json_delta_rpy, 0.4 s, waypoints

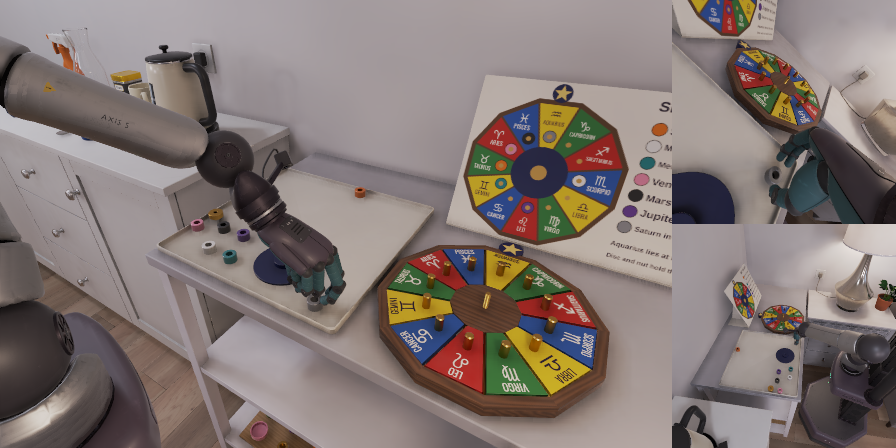R 414 -56 41, 0 0 -100, 38 -92 -1, 32, tips 15 23 124, 24 70 125, 6 70 125, -10 40 66, -22 39 59. Base. Camera 133 -420 462, 56 62 -55, 73 -69 -3

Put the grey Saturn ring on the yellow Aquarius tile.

{"arm": {"position": {"x": -0.2, "y": -0.6, "z": -18.1}, "rotation": {"roll": -0.1, "pitch": -0.2, "yaw": -0.2}, "grip": 0.20, "thumb": {"thumb_x": 0.1, "thumb_y": 6.1, "thumb_z": 0.0}, "index": {"index_x": 0.0, "index_y": -8.0, "index_z": 0.0}, "middle": {"middle_x": 0.0, "middle_y": -8.4, "middle_z": 0.0}, "ring": {"ring_x": 0.0, "ring_y": 0.0, "ring_z": 0.2}, "little": {"little_x": 0.3, "little_y": 0.3, "little_z": -0.8}}, "base": {"forward": 0.0, "left": 0.1, "turn_left": 0.0}}
